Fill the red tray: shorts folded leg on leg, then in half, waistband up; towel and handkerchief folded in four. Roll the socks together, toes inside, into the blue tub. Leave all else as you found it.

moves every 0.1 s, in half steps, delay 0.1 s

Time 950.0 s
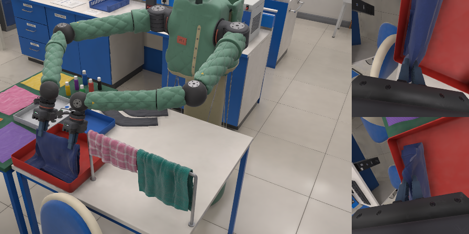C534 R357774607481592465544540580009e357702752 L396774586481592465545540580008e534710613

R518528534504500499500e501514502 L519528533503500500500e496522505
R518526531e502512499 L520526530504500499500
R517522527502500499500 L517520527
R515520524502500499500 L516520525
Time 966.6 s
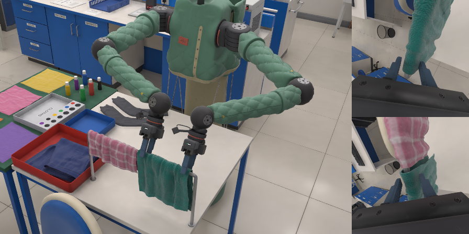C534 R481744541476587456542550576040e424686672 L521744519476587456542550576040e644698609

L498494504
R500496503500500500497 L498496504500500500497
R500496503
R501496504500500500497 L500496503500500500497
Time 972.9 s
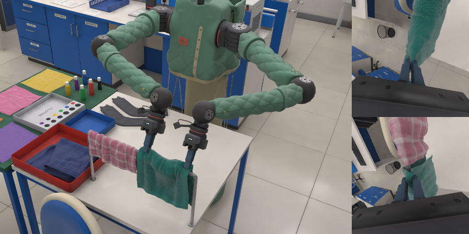C534 R482739543475586456542550576013e423684672 L522739521476587456542550576006e645696609

hold
hold
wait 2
R499496506500500500493 L498494504500500500490
R499496506500500500493
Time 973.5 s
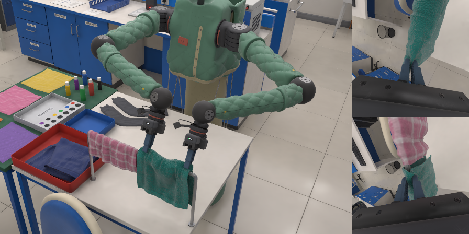C534 R482739543475586456542550576013e423684672 L522739521476587456542550576006e645696609

R500496503500500500493
R500496503500500500495
R500496503500500500495
R500496503500500500495
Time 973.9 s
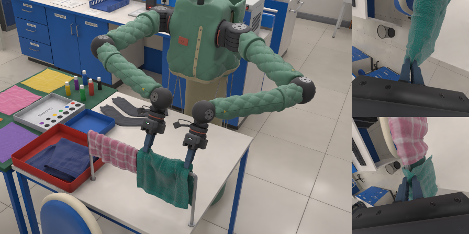C534 R482739543475587456541550576010e423684672 L522739521476587457542550576005e645696609

hold
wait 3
R499488506 L500490503
R499480506 L500480503
R499468506 L501468504e485492494
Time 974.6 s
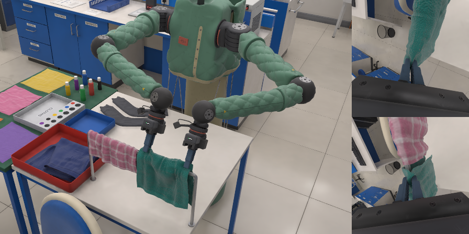C534 R482738543475587456541550576009e423683672 L522738521476587457542550576005e645696609

R499460506 L499458506e485486494
R499450506 L500448507
R500446507 L500444507
R502440506 L502440506
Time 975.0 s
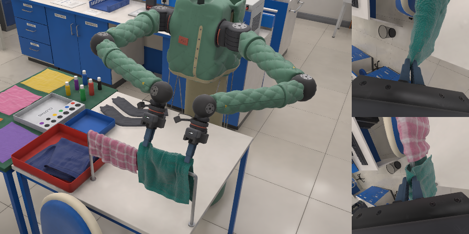C534 R482728544475587456541550576009e423679673 L523728521476587456542550576005e645692609

R502440506 L501440504
R500442507e520480493 L502442506
R500442507e521478492 L500442507
R500438507e521482492 L500438507
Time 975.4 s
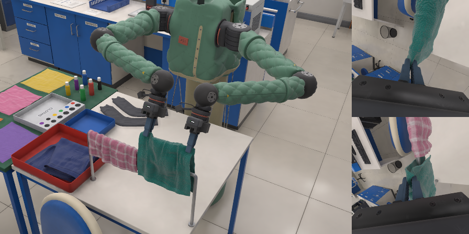C534 R483716544475587456541550576009e423672674 L523717522476587457542550576005e645688609

R502440509e521484492 L500438507
R499442508e521484492 L503442508
R502442509e523486491 L503442508
R503444510e521488492 L503444510
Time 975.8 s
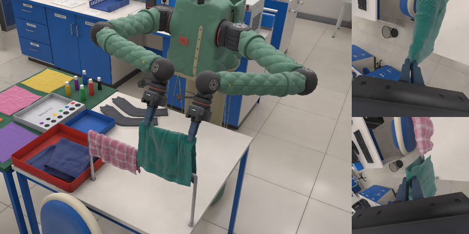C534 R483705545475587456541550576009e424666674 L524705523476587457542550576005e645684609

R504444512502500499500e521486495 L504444512502500499500
R505446516505500496500e521486495 L506444515503500498500
R508448521505500496500 L508448521505500496500
R511448524505500496500 L510448527505500496500e488478497
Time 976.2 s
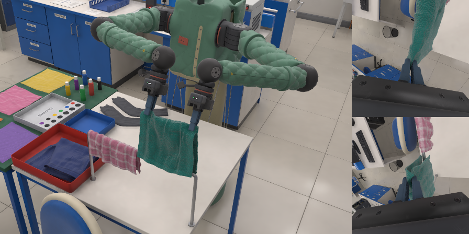C534 R484695547477588458542548577009e425660675 L525695525477588458543548577005e644679609

R511450529505500496500 L513450530505500496500
R513456530505502496500 L513452528505500496500
R512462526505502496500 L512462526506500498500
R510470520 L508470521
